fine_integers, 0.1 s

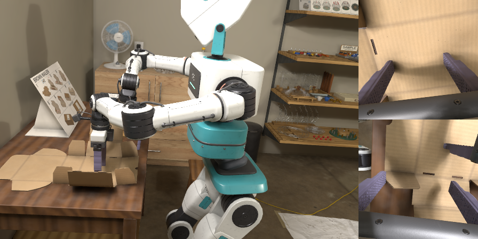R 396 -74 64, 10 -1 -100, 99 -5 10, 127. L 468 51 15, 0 0 -100, -6 -100 0, 99. Base. Camera 372 1118 604, -16 -93 -33, -99 14 9
39618,-7385,6399,22270,21093,969,12657,46790,5132,1495,31400,-919,64,9868,0,0,0

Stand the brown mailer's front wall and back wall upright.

41933,-7647,7898,22253,21011,1060,12538,46742,5217,-22,31666,-906,-10,9981,13,-3,1
